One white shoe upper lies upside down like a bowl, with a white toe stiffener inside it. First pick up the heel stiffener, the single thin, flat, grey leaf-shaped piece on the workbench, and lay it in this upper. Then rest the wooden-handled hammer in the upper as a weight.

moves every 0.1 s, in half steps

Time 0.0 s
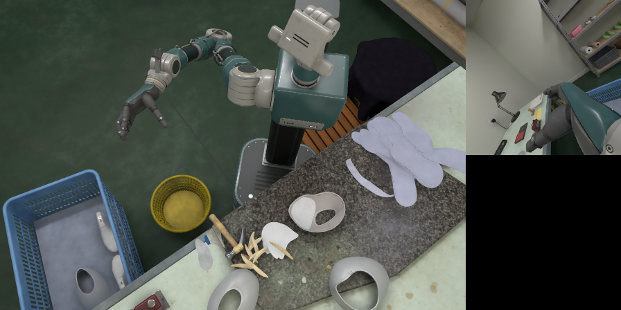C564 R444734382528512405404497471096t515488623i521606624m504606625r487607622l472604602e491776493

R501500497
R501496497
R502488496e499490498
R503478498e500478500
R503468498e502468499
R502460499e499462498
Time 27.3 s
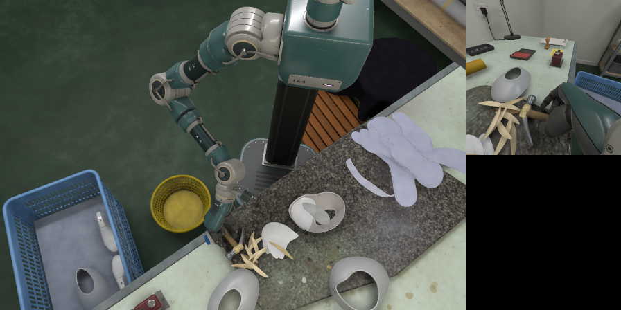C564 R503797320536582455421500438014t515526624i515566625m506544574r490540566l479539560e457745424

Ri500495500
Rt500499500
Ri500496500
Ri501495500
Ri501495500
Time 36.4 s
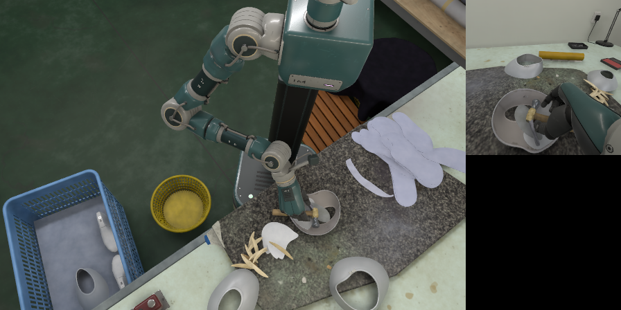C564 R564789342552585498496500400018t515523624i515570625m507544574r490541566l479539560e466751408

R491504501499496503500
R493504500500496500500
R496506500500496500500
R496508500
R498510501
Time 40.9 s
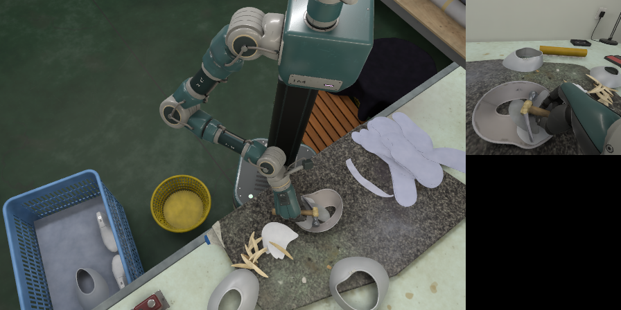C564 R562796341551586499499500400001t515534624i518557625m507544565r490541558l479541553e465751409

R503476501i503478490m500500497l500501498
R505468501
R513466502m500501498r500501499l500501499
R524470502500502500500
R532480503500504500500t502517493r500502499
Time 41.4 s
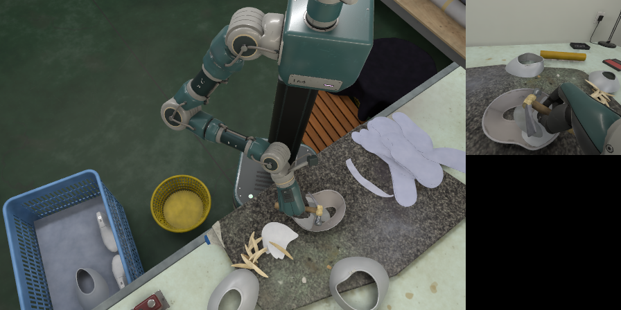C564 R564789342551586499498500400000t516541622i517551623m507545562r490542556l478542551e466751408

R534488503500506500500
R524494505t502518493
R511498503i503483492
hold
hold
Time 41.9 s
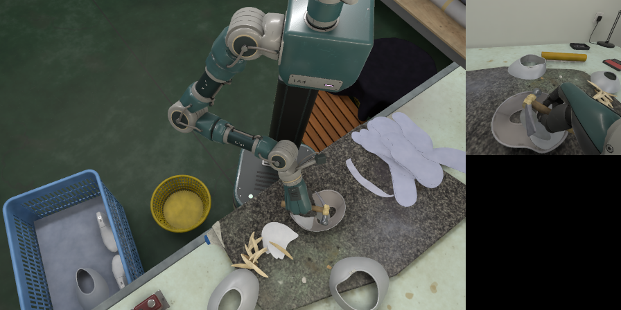C564 R568788342551586498495500400000t515542622i518551623m507545562r490544556l478542551e471754407

Ri503482491
R504502502t502519492
R504508502
R505514501
R505520501
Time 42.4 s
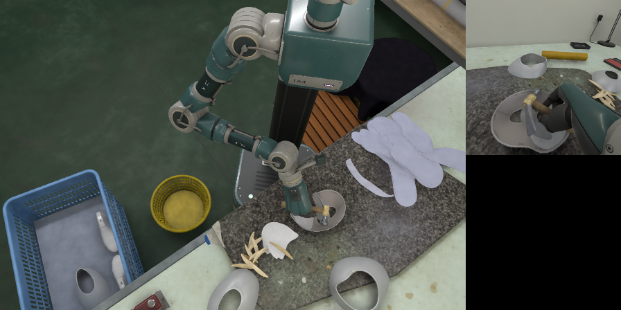C564 R569790342551586498495500400000t515542622i517551623m507545562r490544556l478542551e472755408

R505522501e501500502
R504520502
R504514502
R504512502i504481491
R505506501
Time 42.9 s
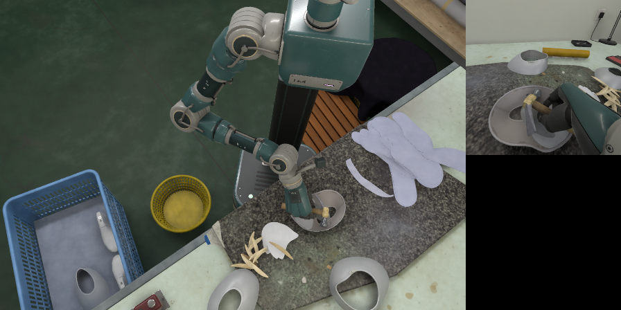C564 R569795342551586498495500400000t515542622i517551623m507545562r490544556l478542551e472755409

hold
hold
hold
Rt503520491
R501498502499500505500
R501498502499500514500
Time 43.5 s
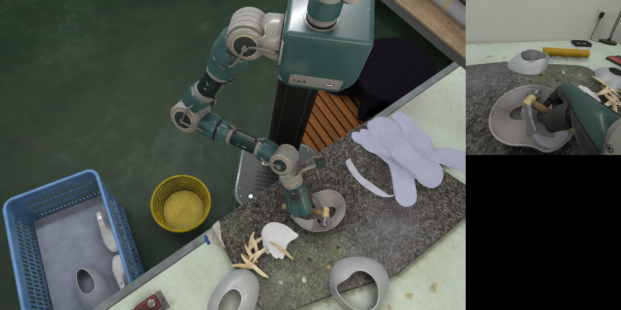C564 R570795342551586498495500400000t515541623i517551624m507545562r490544556l478542551e473756409

R503498501500500523500
R503500501502500531500
R503500501502500536500e535510461
R503500501503500537500
R503498501503500533500
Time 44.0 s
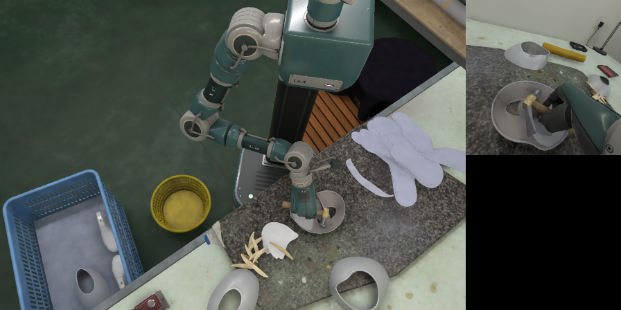C564 R569796342526597498495500400000t515541623i517551624m507545562r490544556l478542551e481758401

R504500502502498527500
R503498501501498518500
R501498502501500509500
R501498502
hold
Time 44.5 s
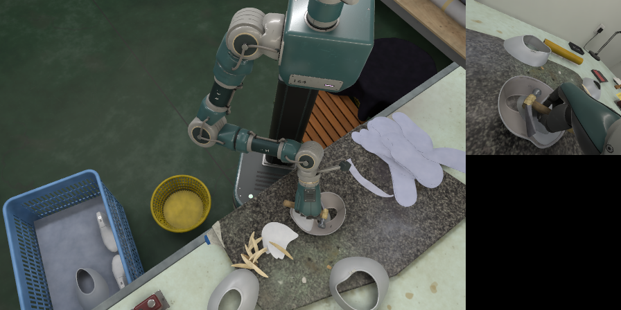C564 R568796342512599499496500400000t515541623i517551624m507545562r490544556l478542551e486759398

hold
hold
R501500502t501510496i502490496
Rt500499500i500499500
Ri500501500
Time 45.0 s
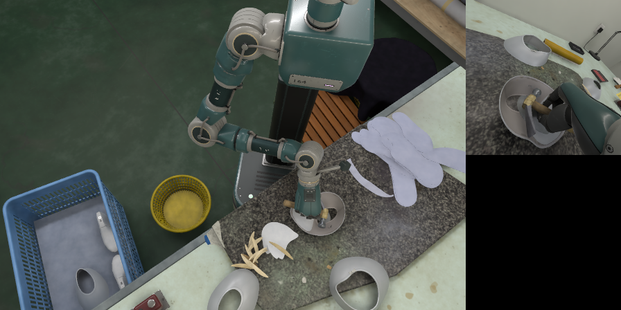C564 R568796342512599499496500400000t515540623i517552624m507545562r490544556l478542551e486759398

Rt500499500i500501500
Rt501499500i500502500
Rt501498500i500502500
Rt500491500i498510500m500499504r500498504l500499503
Rt500487500i498515500r500499503
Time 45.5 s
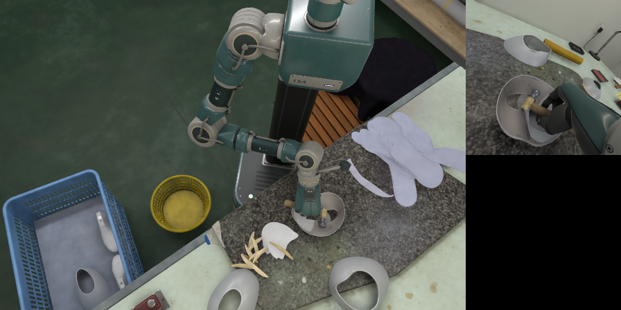C564 R568796342512599499496500400001t515535623i516557624m507544563r490543557l478542552e486759398

R503500501t500488501m500499508r500498506l501498506
Rt500495501i500506501r500499504l500499503
Rr500500504l500500503
Rm499500502r500500502l500500502
Rm499500502r500500502
Rm500500502r500500502
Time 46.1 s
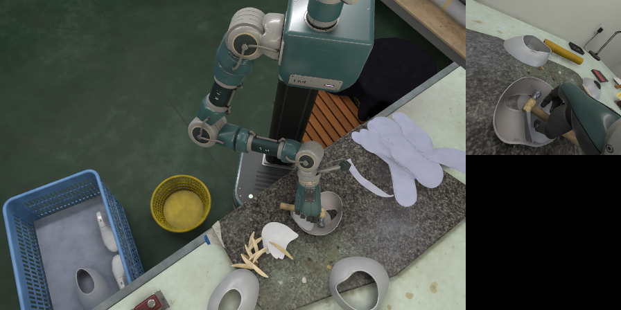C564 R568796342512599499496500400017t515525624i515569625m506543572r490541564l478540558e486759398

R501494502m500500502r500500502l501500501
R498486501r500499501
R496472500r500499501l500499501
R493458500l500499501
R489448497500502496500
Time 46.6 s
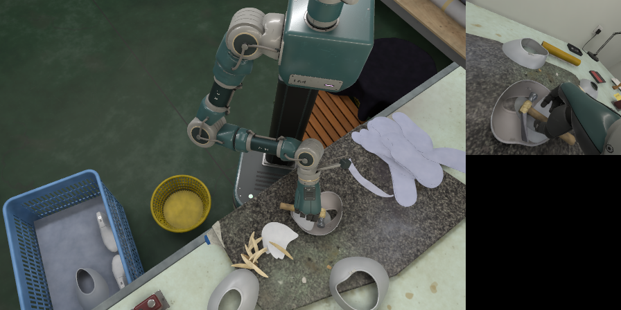C564 R567791342512599499496500400017t515525624i515569625m506543574r490540566l478539560e485759397

R487446494497504488500e476490495
R487450489494506478500
R489458488495510471500
R489464488494512466500
R490464487493512465500
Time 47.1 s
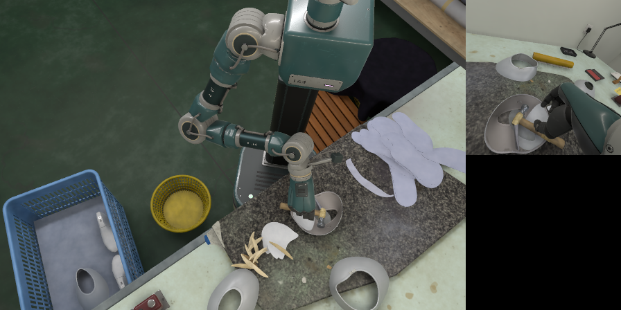C564 R564779339532595494489498401017t515525624i515569625m506543574r490540566l479539560e478757400

R490466487493510465500
R489466485493510465500
R489468485494512466500e469488530
R491468484494512466500
R492470486493510467500
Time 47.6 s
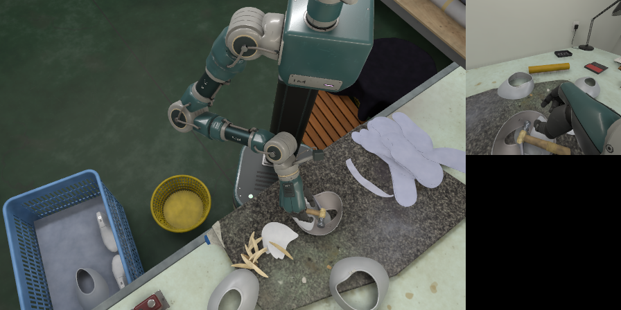C564 R562769334558580486478499402017t515525624i515569625m506543574r490540566l479539560e471754408

R493472488493510472500
R494478490496508477500
R496484493497506483500
R498492497498504489500
R502496499
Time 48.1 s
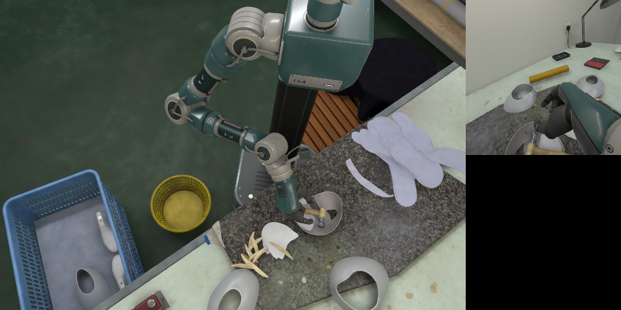C564 R561764332571567479472500404017t515525624i515569625m506543574r490540566l479539560e469754414

hold
hold
hold
hold
hold
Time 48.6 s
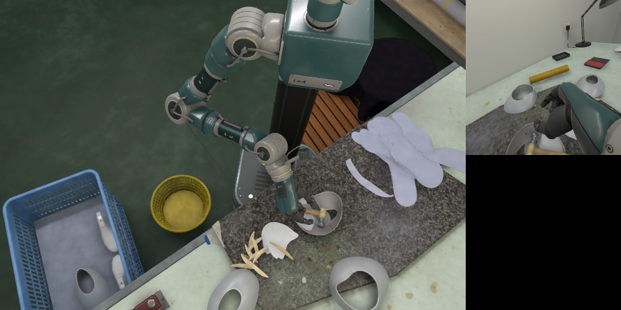C564 R561764331571567479472500404017t515525624i515569625m506543574r490540566l479539560e469754414

hold
hold
hold
hold
hold
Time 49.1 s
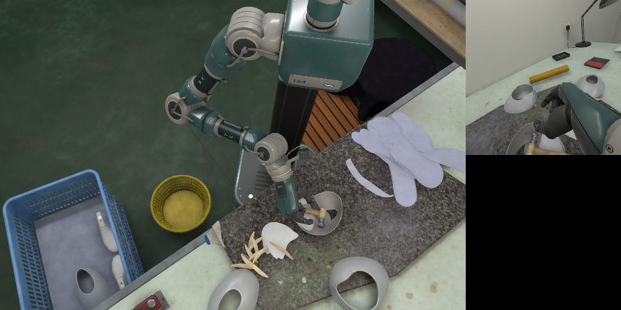C564 R561764331571567479472500404017t515525624i515569625m506543574r490540566l479539560e469754414

done
